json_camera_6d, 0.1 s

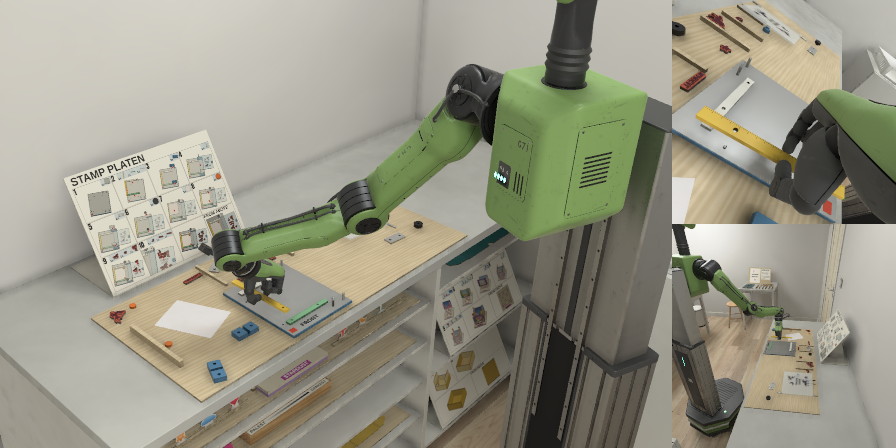R -163 171 1764, -3 84 54, 67 -39 64, 3, tips 18 34 106, 19 59 108, 7 45 63, -10 42 56. Base. Camera 1067, 2 -87 -49
{"arm": {"position": [-0.163, 0.171, 1.764], "rotation": [-0.745, -0.378, 0.550, 0.667, -0.388, 0.636], "gripper": 0.003, "thumb": [0.018, 0.034, 0.106], "index": [0.019, 0.059, 0.108], "middle": [0.007, 0.045, 0.063], "ring": [-0.010, 0.042, 0.056]}, "base": [0.000, 0.000, 0.000]}

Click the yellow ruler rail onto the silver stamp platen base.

{"arm": {"position": [-0.164, 0.178, 1.768], "rotation": [-0.745, -0.374, 0.553, 0.667, -0.381, 0.640], "gripper": 0.000, "thumb": [0.018, 0.038, 0.104], "index": [0.019, 0.053, 0.105], "middle": [0.007, 0.045, 0.063], "ring": [-0.010, 0.042, 0.056]}, "base": [0.000, 0.000, 0.001]}
